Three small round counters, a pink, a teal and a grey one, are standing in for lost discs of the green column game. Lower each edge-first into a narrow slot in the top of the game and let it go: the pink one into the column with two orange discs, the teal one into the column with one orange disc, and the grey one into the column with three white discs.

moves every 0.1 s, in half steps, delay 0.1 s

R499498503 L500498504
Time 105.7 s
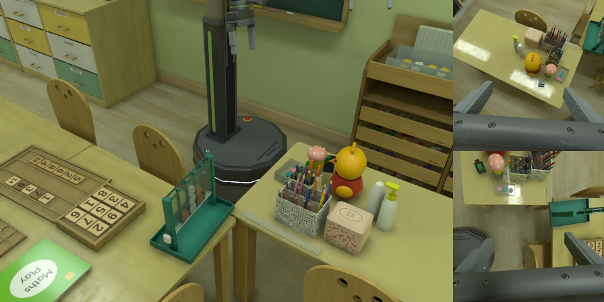C536 R513637583508595469448478417110e439564588 L617609599493581441404510524110e593612679

R499500503e500506500 L500500504
R499506503e500510500 L499506503
R497514503e500518500 L499516503e502514499
R499524503e500528500 L499524503e502524499
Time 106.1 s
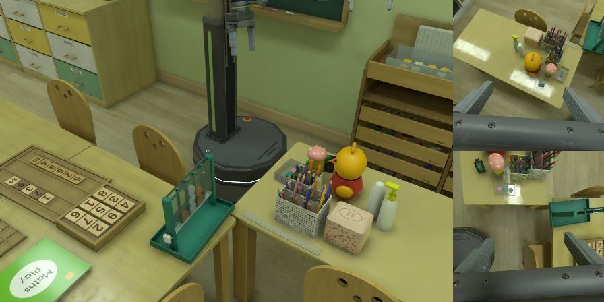C536 R513638583508595469448478417110e439565588 L617610599493581441404510524110e593613679

R499532503e500536500 L500532504e502532499
R499538503e496556502 L500538504e502538499
R499544503e490582506 L501546502e498542501
R499546503e490588508 L499546503e498542501
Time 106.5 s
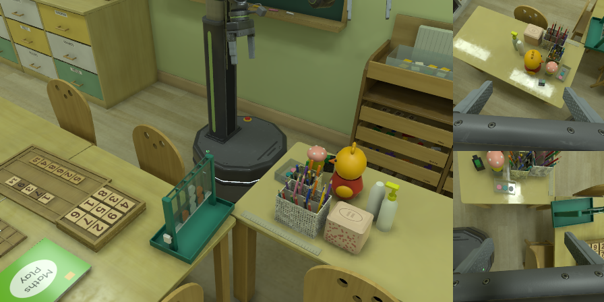C536 R513647583508595469448478417110e439574588 L617619599493581441404510524110e593620679

R499540503e495562504 L497540503e500538500
R499536503e500544500 L500536504e502536499
R500536504e500542500 L500538504e502538499
R500538504e500546500 L500540504e502538499
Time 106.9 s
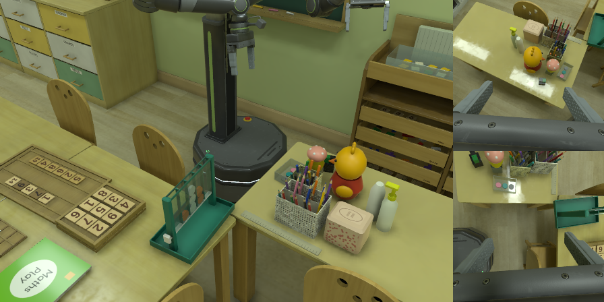C536 R513656583508595469448478417110e438588589 L617628599493581441404510524110e592630680

R499536503e502536499 L499536503e504536498
R499536503e500540500 L499536503e504536498
R499536503e500540500 L499536503e502536499
R499536503e502536499 L500536504e502536499
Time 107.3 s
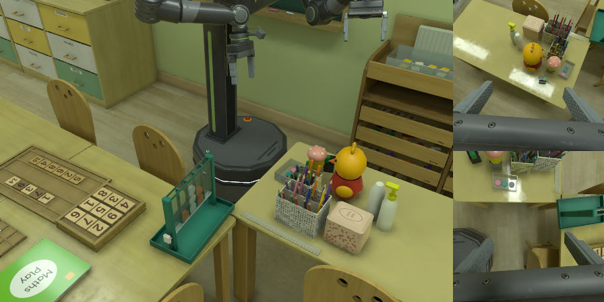C536 R513665583508595469448478417110e438597589 L617637599493581441404510524110e592639680

R499538503e500544500 L500538504e502538499
R499538503e500542500 L501538502e502538499
R499538503e498548501 L501540502e502538499
R499538503e498548501 L499538503e502538499
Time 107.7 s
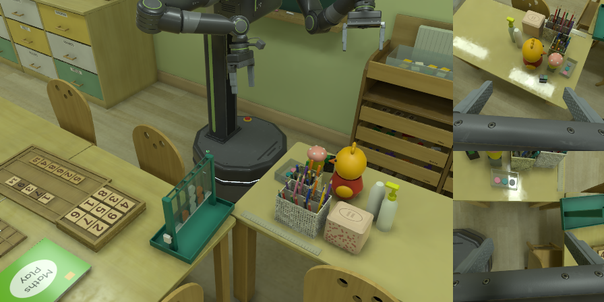C536 R513674583508595469448478417110e438606589 L617646599493581441404510524110e593648680

R499538503e498548501 L500540504e500540500
R499536503e500542500 L499536503e502538499
R499534503e501532497 L499534503e504536498
R499536503e502534499 L499536503e502536499
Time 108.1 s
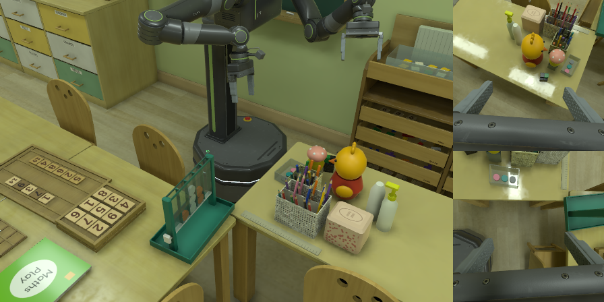C536 R513683583508595469448478417110e437615589 L617655599493581441404510524110e592656680

R499538503e500542500 L500538504e502538499
R499540503e498550501 L499540503e500540500
R499538503e500542500 L499538503e502538499
R499538503e500546500 L499540503e502540499
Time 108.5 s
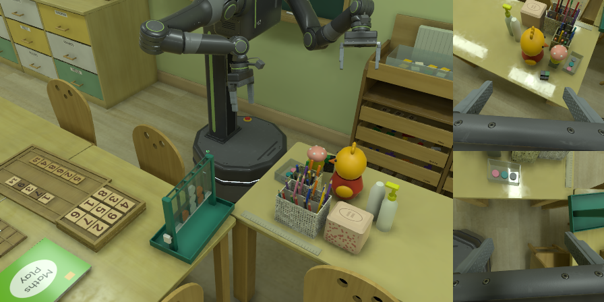C536 R513692584508595469448478417110e438624589 L617664599493581441404510524110e593665680

R499536503e500540500 L502538504e502538499
R501536502e500538500 L499536503e502536499
R498536501e500538500 L499536503e502538499
R498534501e502532499 L499534503e502536499
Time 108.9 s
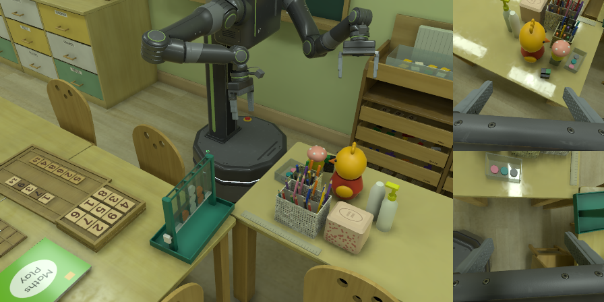C536 R513701583508595469448478417110e438632589 L617673599493581441404510524110e593674680

R499528503e507508495 L499528503e506532498
R499520503e510492492 L499520503e507524497
R499510503e505496496 L502510504e504514498
Re500504500
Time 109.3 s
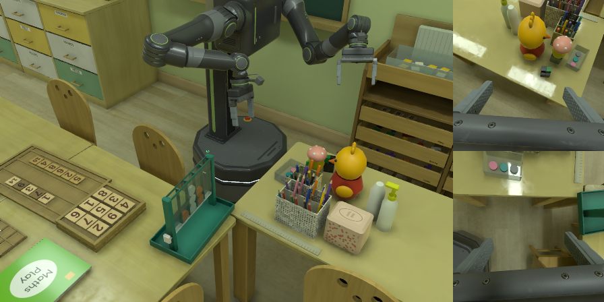C536 R513707583508595469448478417110e439634588 L617679599493581441404510524110e593682679

hold
hold
hold
R501502497497498499460
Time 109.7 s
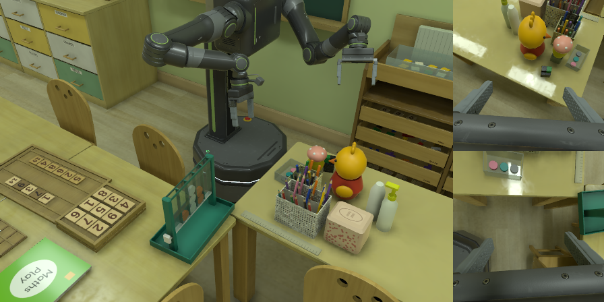C536 R513707583508595469448478417110e439634588 L617679599493581441404510524110e593682679

R503506490497494499460
R512514482495488498460
R520522475490480496500
R532528472487472494460
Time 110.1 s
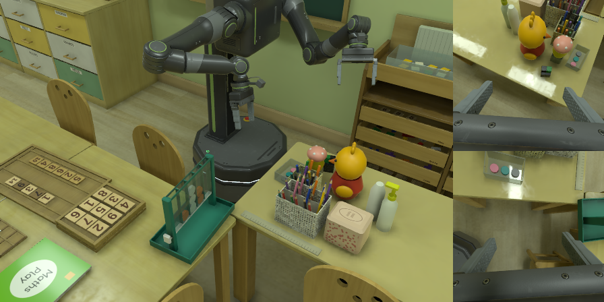C536 R515710580512594467454476415094e438642589 L617679599493581441404510524110e593682679

R541530473486468497460
R546530475486466502460
R549530476488466507460
R548528480491466510460
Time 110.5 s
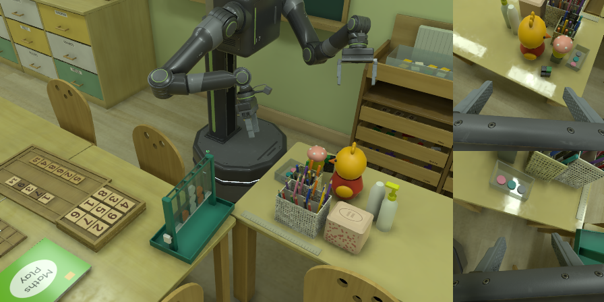C536 R524717574521590462476467409066e439671596 L617679599493581441404510524110e593682679

R548528485492464512460
R542526487495466515460
R541526490499466518470
R539526491501466519500
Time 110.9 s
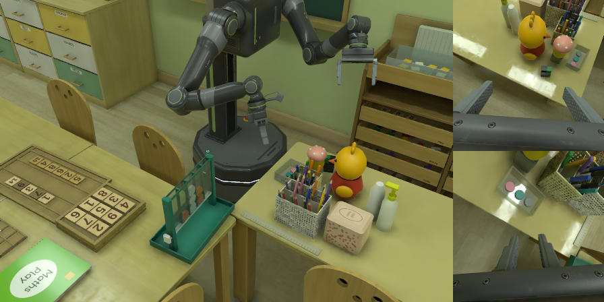C536 R534723570521591465504463407028e452693602 L617679599493581441404510524110e593682679

R536524492503468518500
R531522492504468520500
R530524494506468519500
R528524495509468518500
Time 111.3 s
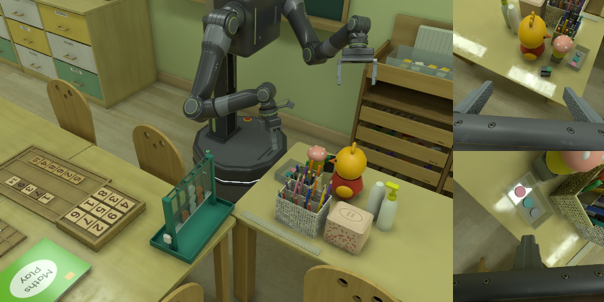C536 R542729568516595472532468411000e468704604 L617679599493581441404510524110e593682679

R528524495511470517500
R526524496513470516500
R524524497515470516500
R522526495516470513500
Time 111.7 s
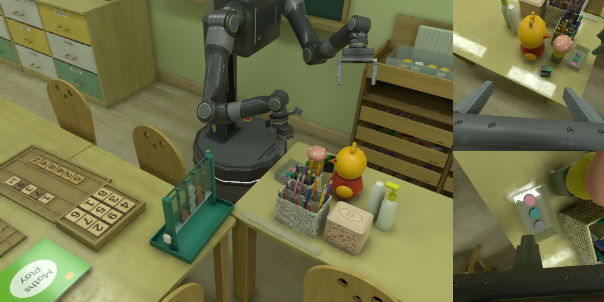C536 R548735566508598484556483419000e481708604 L617679599493581441404510524110e593682679

R520528496515470511500
R516524496513476510500
R512520497511482506500
R507514497508488503500 L499498503
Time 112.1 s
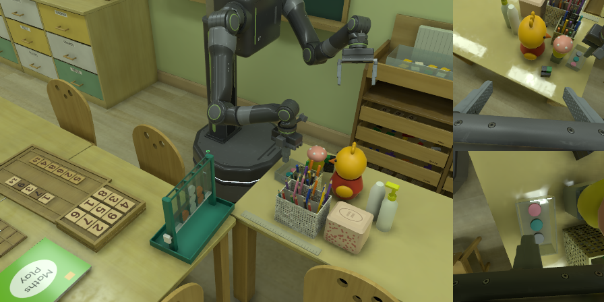C536 R553741565502600497572497431000e491708603 L617679599493581441404510524110e593682679

R504506498503494503500
hold
hold
R499500503
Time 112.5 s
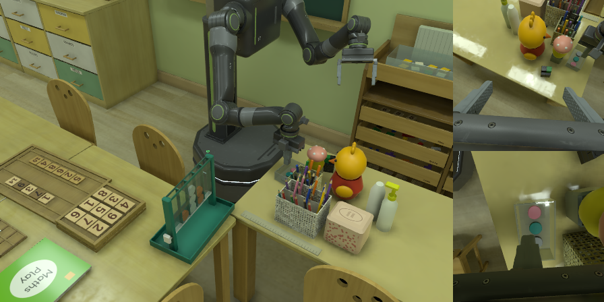C536 R553743565500600500575500434000e494708603 L617679599493581441404510524110e593682679

hold
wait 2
R499496503
hold
R499496503
